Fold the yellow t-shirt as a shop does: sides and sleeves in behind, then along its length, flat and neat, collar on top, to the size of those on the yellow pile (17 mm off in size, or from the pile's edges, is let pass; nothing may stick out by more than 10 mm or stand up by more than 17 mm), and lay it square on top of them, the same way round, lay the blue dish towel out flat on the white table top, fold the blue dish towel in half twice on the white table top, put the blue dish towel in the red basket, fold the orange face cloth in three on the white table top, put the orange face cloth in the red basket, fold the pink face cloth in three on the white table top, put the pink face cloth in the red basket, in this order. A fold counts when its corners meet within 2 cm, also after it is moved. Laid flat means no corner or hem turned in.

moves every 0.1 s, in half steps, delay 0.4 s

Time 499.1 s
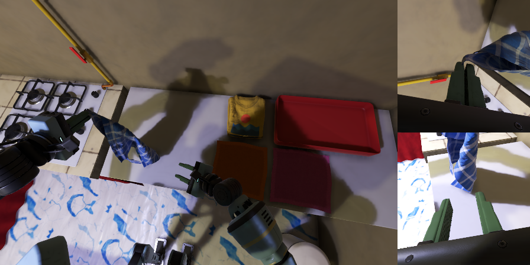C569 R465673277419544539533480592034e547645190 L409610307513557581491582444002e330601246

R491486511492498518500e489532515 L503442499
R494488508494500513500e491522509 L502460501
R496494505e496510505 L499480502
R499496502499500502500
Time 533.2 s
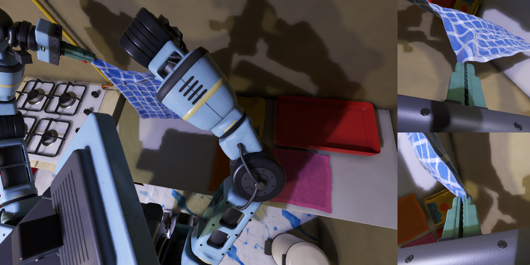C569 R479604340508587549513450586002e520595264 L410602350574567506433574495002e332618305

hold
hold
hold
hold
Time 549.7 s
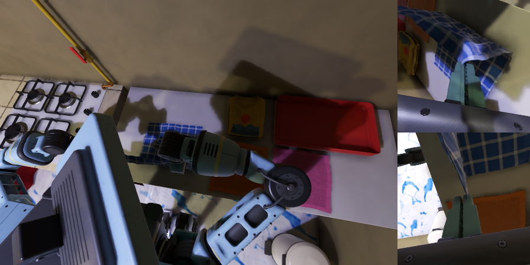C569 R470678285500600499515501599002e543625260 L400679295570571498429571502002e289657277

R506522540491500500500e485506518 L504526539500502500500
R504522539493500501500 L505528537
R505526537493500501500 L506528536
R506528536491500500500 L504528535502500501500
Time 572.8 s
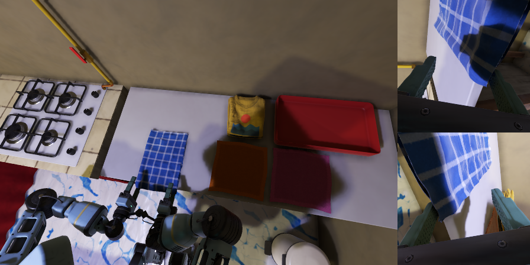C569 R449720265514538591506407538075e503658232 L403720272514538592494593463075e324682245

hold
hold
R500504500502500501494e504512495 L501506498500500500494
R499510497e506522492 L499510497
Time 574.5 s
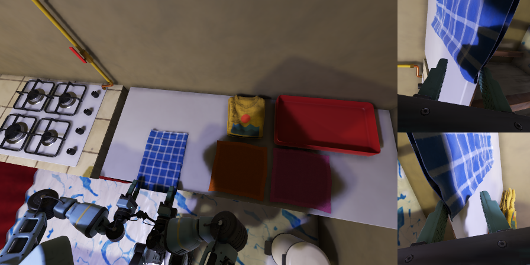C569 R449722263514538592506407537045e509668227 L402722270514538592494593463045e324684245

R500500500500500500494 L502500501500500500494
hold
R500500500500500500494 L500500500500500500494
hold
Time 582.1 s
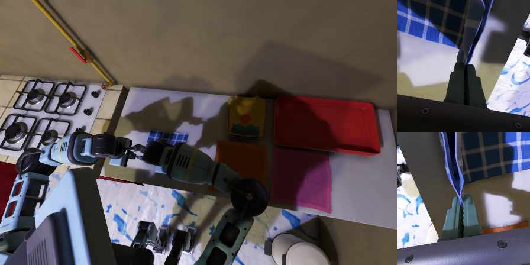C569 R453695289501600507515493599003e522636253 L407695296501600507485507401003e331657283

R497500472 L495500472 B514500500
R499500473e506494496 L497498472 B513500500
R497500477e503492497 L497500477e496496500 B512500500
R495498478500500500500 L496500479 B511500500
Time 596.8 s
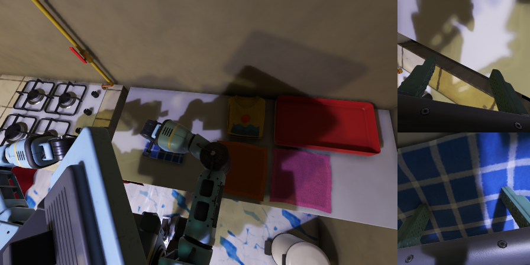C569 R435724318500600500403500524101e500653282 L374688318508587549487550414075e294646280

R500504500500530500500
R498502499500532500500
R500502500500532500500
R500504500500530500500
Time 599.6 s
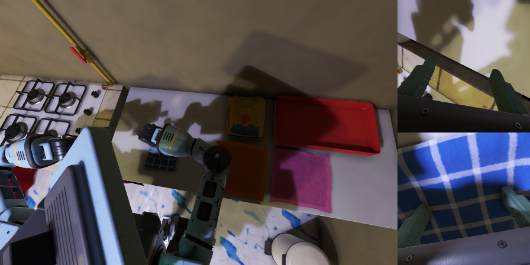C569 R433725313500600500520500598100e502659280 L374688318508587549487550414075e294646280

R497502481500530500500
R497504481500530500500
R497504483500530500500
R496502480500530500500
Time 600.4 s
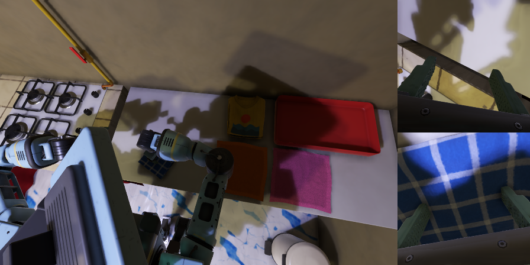C569 R432725307500600500560500580100e503662279 L374688318508587549487550414075e294646280

R495502476500530500500
R495502476500530500500
R495504476498530499500
R495502476498530499500
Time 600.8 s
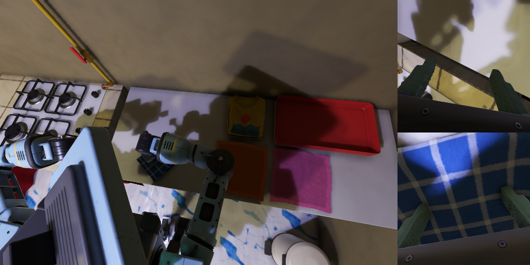C569 R431725302500600501576500565100e504664279 L374688318508587549487550414075e294646280

R495502476500530500500
R495502476500530500500
R496502474500530500500
R494504473500530500500
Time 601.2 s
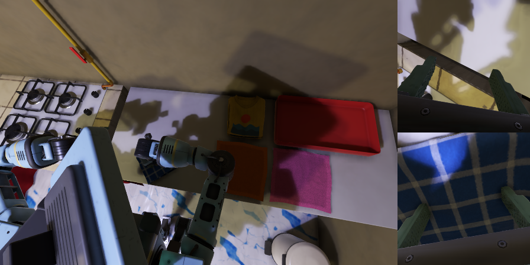C569 R430725298500600500589500546100e504666278 L374688318508587549487550414075e294646280

R494502473500530500500
R495502472497528501500
R495504472497528501500
R495502472500530500500
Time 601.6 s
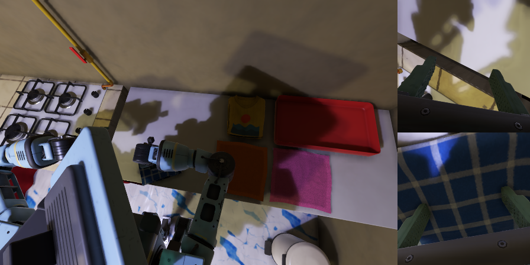C569 R430725293500600500596499528100e504668277 L374688318508587549487550414075e294646280

R494502473500526500500
R496502480500520500500
R497502488500512500500
hold
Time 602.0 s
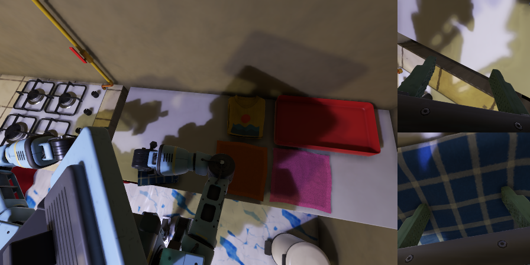C569 R428725287500600500600500505100e504671276 L374688318508587549487550414075e294646280

hold
hold
R499502497497502501500
R500502496497504501500
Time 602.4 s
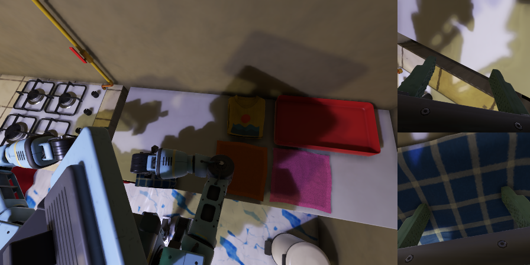C569 R428725283501600501600499492100e504673275 L374688318508587549487550414075e294646280

R499504493499506502500
R499502488500508500500
R499502488500508500500
R500504491499506502500
R501502494
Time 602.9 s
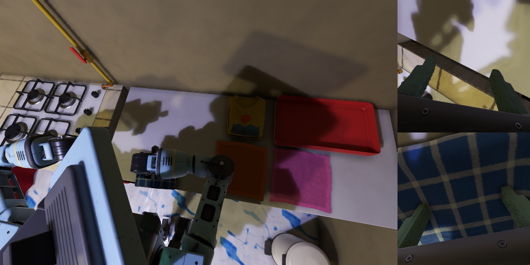C569 R428725283500600500600500491100e504674275 L374688318508587549487550414075e294646280

hold
hold
hold
R500486500500500500494 L513508495504500502500
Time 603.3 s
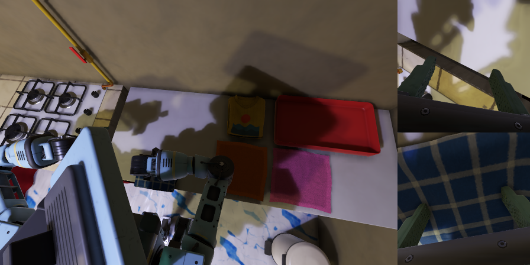C569 R428725281500600500599500485100e504675275 L374688318508587549487550414075e294646280

R501466503 L529514489506500501500
R507448510503492499494 L543520482510500498500
R513442515506482496494 L548524480512500499500
R519454515510476493494 L541522483510502498500e536514527
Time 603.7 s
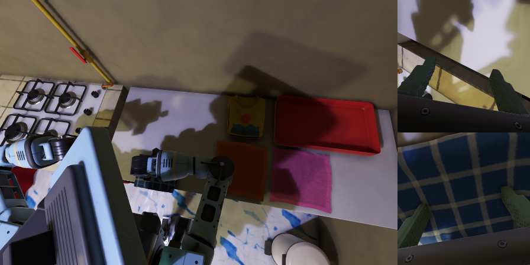C569 R428725281500600500599500485100e504675275 L374688318507587550488550414075e294646280

R522468514512472492494 L532514488507500499500
R522478514512470492494 L524510491507500499500
R522484514512470492494 L521510492507500499500
R522486514512470492495 L517508492505500498500
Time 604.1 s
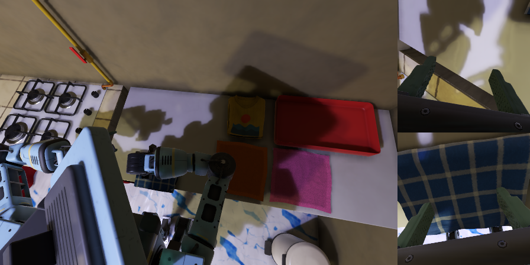C569 R429715282501600502600499491088e504669277 L382693315508583555488555418075e301650286

R522486514512470492500 L517508492505500498500
R522488514510470492500 L516506494504500500500
R520490514510470492500 L518506495504500500500
R520492514512470492500 L516508494504500500500
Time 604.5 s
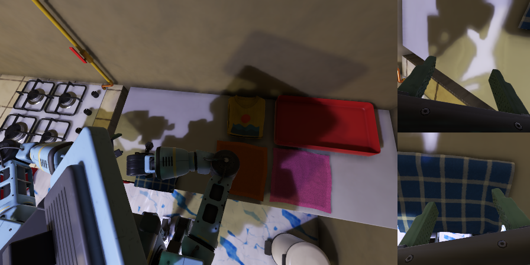C569 R434709286506599513599493515075e507663277 L389695313509580560488560421075e307652290

R520492514513472491500e519474497 L516508494504500500500
R518492513512472488500 L515506496504500500500
R518492513512472488500 L515506496505500498500
R518494513512472488500 L513508495505500498500
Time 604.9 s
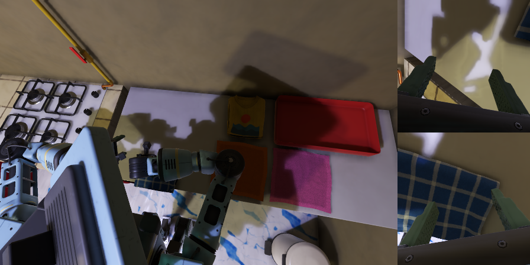C569 R439707289507597523592485536075e511659277 L392697311509577563489563423075e311655292

R517494512513472486500 L513508495504500500500
R517496512514474484500 L513506495504500500500
R515498511514474484500 L515506496504500500500
R515498511514476484500 L514506498504502500500
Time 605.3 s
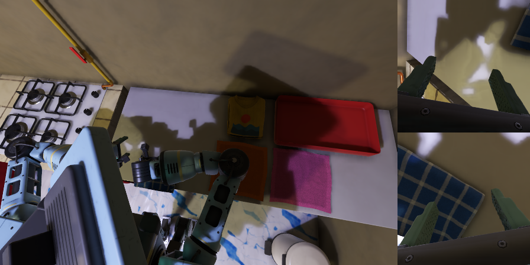C569 R443705292509594533581473553075e514654276 L395698310510575565489566426075e315657294

R515498511514476484500 L512506497504500500500
R513498510515476482500 L512506497504500500500
R513498510515476482500 L512508497504500500500
R512500508515476482500 L512508497504500500500
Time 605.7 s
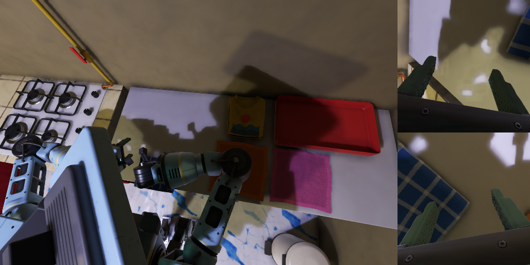C569 R446704294512589543567461563075e516651276 L398700309510573568489568428075e319659295

R511500509515476482500 L512506497
R511500509515476482500 L512506497503500499500
R513498510515476482500e501480498 L512506497504500500500
R511498509515476482500 L512506497504500500500
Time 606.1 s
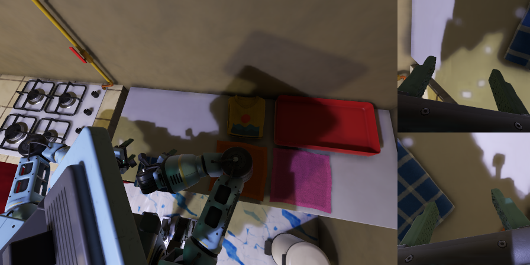C569 R450704296514582556547445569075e517648276 L401701309510570570489571430075e323661297

R510500507513478482500 L511506496503500499500
R508500506511482485500 L511506496503500499500
R506500505507488490500
R504500502504494495500
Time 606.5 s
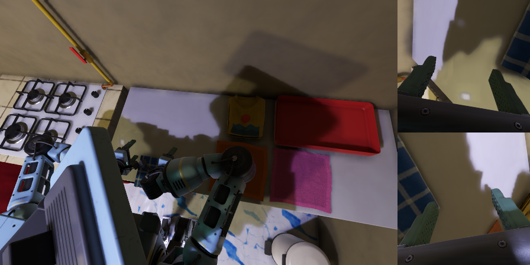C569 R452704299513573567525432569075e518645276 L404702308510568572489573432075e326663297

L502500501
R500500500500500500500 Le501494503
L500500500
hold
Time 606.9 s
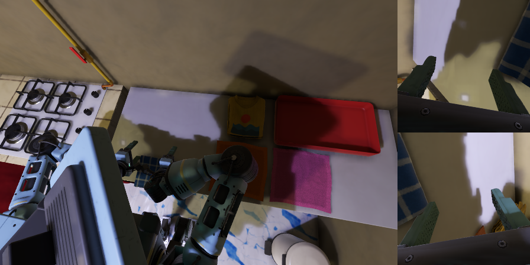C569 R454704300512568573511426567075e518642275 L405703307511567573490574433075e329665298

hold
hold
B496500500
B486500500
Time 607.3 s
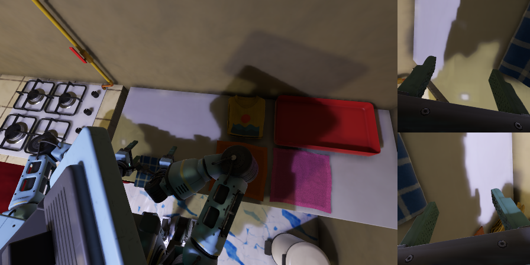C569 R454704300512567574510426566075e518642275 L406703308511567573490574434075e329664298

B471500500
B457499499
B447499499
B442499499
B441499500
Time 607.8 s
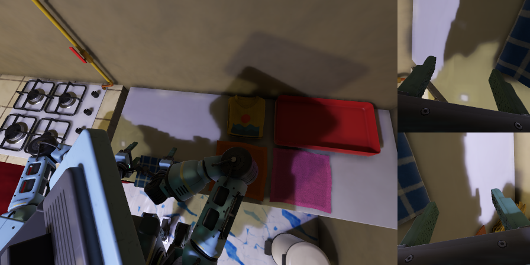C569 R453704297512567573510426566075e518642273 L405704305511568573490574433075e329664296

B446500500
B454500500
B466500499
B481499499
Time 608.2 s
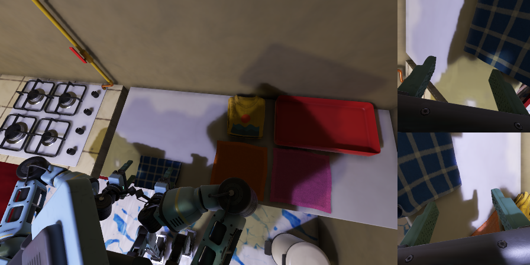C569 R450704273512567573510426566075e515642252 L402703281511567573490574434075e326664275

hold
hold
hold
hold
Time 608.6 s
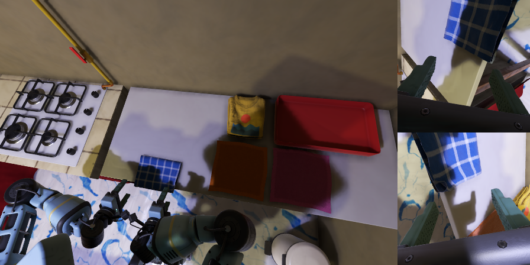C569 R447703254512567574510425566075e512642231 L399703262511567573490574434075e323664255

hold
hold
hold
R497508501503500499500 L500508500503500499500
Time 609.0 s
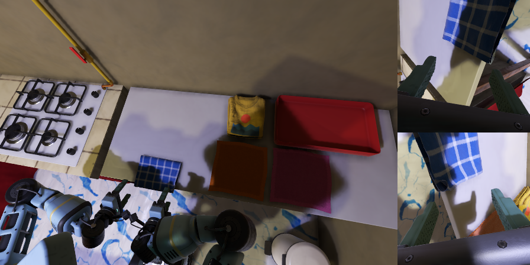C569 R448704255512567573511426566075e512642230 L400704263511567573490574433075e323664254

R493518501507500499500 L501518498507500499500
R486528502512498499500 L501528498512500499500
R483532503513498499500 L500534500514500498500
R486534502516500498500 L500536500516500498500
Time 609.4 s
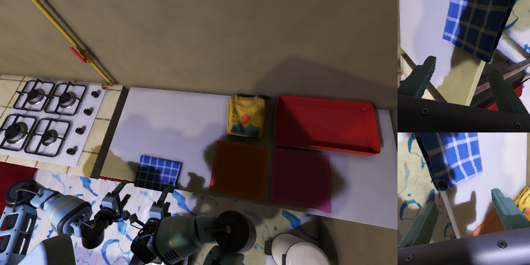C569 R448704255512567574511425566075e512642230 L400704263511567573490574434075e323664254

R488534503519500497500 L499536502519500497500
R489532504519498497500 L499534502520500496500
R494530504519498497500e468528508 L501528503520500496500
R498526504521500498500 L501524503521500498500
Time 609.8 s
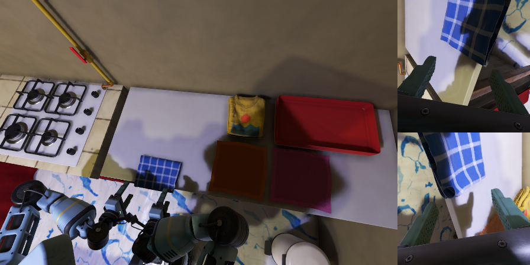C569 R445710256512560579509420559075e507648232 L400710263512560579491580441075e324668253

R498522504521500498500 L501522503521500498500e514516498
R498520504521500498500 L501522503521502496500
R500520504521500496500e485542495 L502520505521502496500e506528487
R501520507520500496500e496550489 L501520507521500496500e496540479
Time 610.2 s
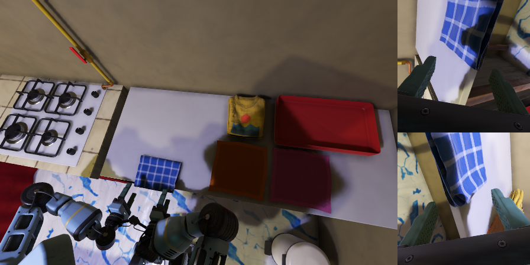C569 R443717256513548587507412547075e501656234 L400717263513548587493588453075e326674251

R501516512519500497500e503548484 L502516510519500497500e493540477
R504512521519500497500e509538484 L502512521517500497500e490532478
R507508529514500498500e514530484 L504508530514500498500e487524481
R505502528509500500500e517516488 L505504528509500500500e489514486
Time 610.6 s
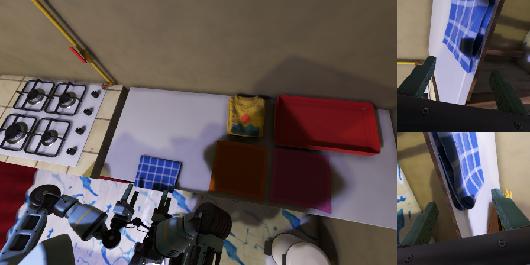C569 R443721257514533593505406533075e496663234 L400721264515533593495594467075e328679249

R502498521e513508491 L504498521e491506491
R501498512500500500500 L501498512
hold
R500500500
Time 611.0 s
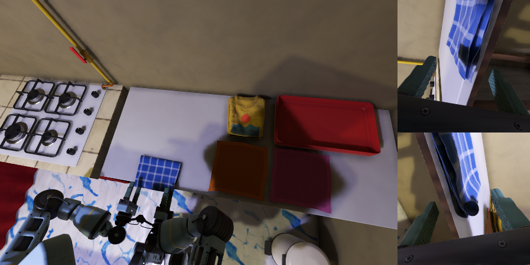C569 R444724262515522597503402521075e497671231 L401723269515521597497598479075e326686245

hold
R500500500500500500494 L500498500500500500494
R500498500e503506497
R500498500500500500494e508510493 L500498500500500500494
R500498500e510512492 L500498500
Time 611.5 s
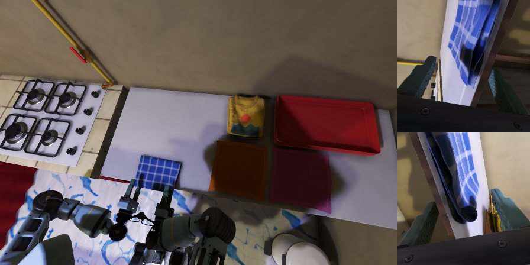C569 R444723264515521597503402521075e499672230 L401723271515521597497598479075e325687244

R500496500500500500494e510510492 L500496500500500500494
hold
R500498500500500500494 L500498500500500500494
hold
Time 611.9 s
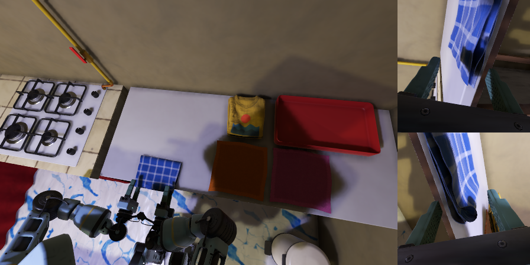C569 R444723264515521597503402521065e500673229 L401723271515521597497598480065e325687244

R500500500500500500494 L500500500500500500494
hold
R500502500500500500494 L500500500500500500494
hold
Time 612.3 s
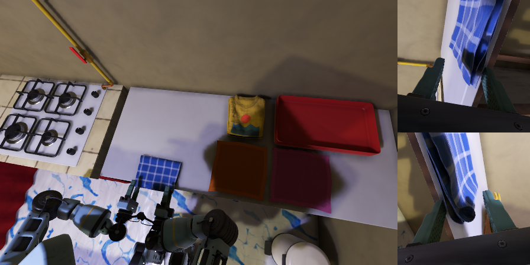C569 R444723264515521597503402521053e502675228 L401723271515521597497598479053e325687244

R500500500500500500494 L500500500500500500494
hold
R500500500500500500494 L500500500500500500494
R500500500
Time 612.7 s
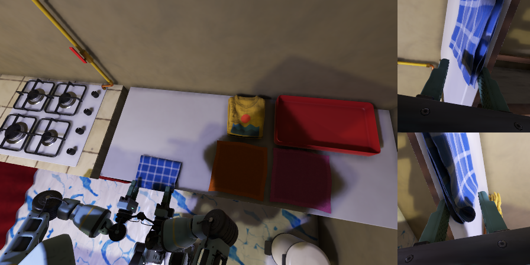C569 R444723265515521597503402521041e502675228 L401723271515521597497598479041e325687244

R500500500500500500494 L500500500500500500494
hold
R500500500500500500494 L500500500500500500494
hold
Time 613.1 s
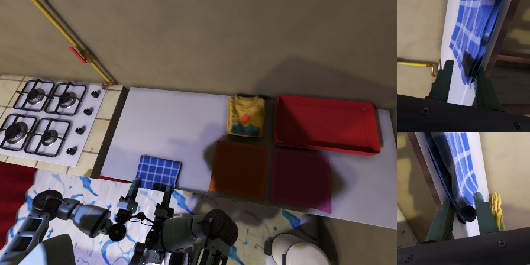C569 R444723264515521597503402521029e502675228 L401723271515521597497598479029e325687244

R500500500500500500494 L500500500500500500494
hold
R500500500500500500497 L500500500500500500497
hold
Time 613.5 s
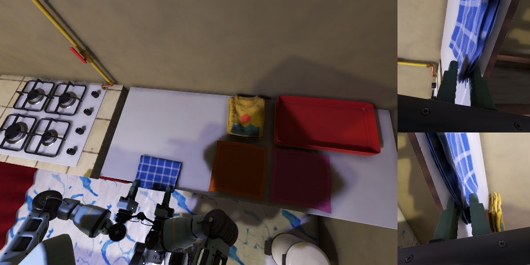C569 R444723264515521597503402521017e502675228 L401723271515521597497598479017e325687244

R500500500500500500497 L500500500500500500497
hold
hold
hold
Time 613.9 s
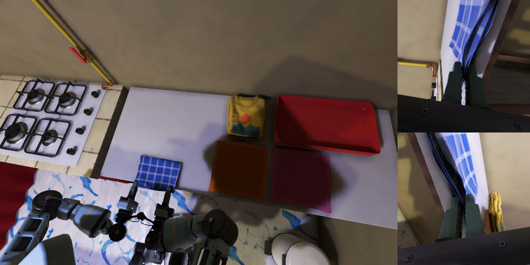C569 R444723265515521597503402521007e502675228 L401723271515521597496598479007e325687244

hold
L500500500500500500504
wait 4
R501494503494500499500 L500494504493500501500
R501486507487500501500e523492493 L501488507486500502500
R501478512479500504500e536490488 L501480512479500504500
R503476512474500504500 L502476514474500504500
R503472517472500505500 L502472516472500505500
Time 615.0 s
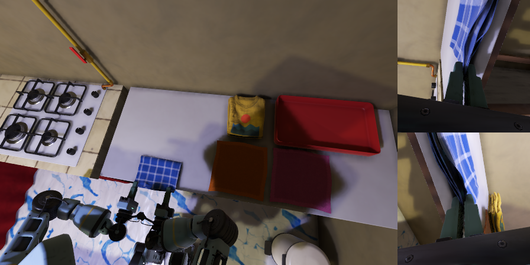C569 R444723265515521597503402521005e502675228 L401723271515521597497598479005e325687244

R504470521472500505500 L503470519472500505500
R503470523472500505500 L504468521472500505500
R505470524472500503500 L503470523470498504500
R506468527471500502500 L504468526470498504500e496456518
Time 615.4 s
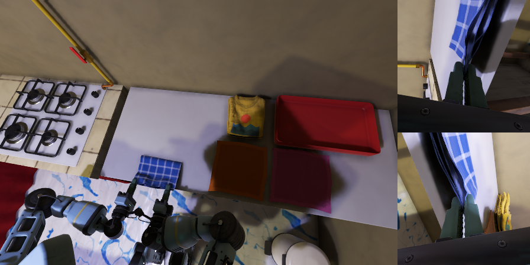C569 R445718267514537592505407537005e507672226 L401718274514537592494593463005e322682246

R506468527470500504500 L505468528472500505500
R503466528472500505500 L503466528472500505500
R504464526472500505500 L504464526470500504500
R506460527470500504500e505452504 L504460526470500504500
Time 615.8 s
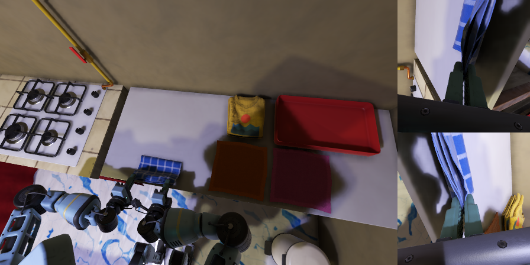C569 R446711272513556582508417556005e513663227 L402711278512557581492582444005e320675249

R506458527470500504500 L504458526472500505500
R505454524472500503500 L503454523472500503500
R504452521472500503500 L504452521472500503500
R503448519474500504500 L503448519474500504500
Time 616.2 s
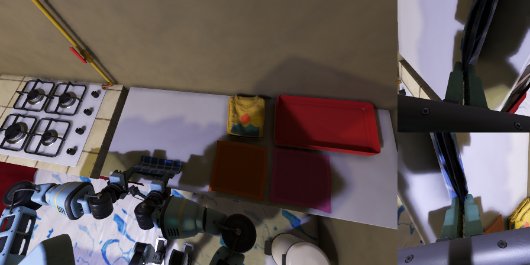C569 R446705277511571570511430570005e515654227 L403705284510571569489570430005e321666252

R503446517477500503500 L503446519476500505500
R502446514481500503500 L502444514481500503500
R501444512484500502500 L501442512486498502500
R503442508488500501500e489462504 L500440509488500501500e516458507
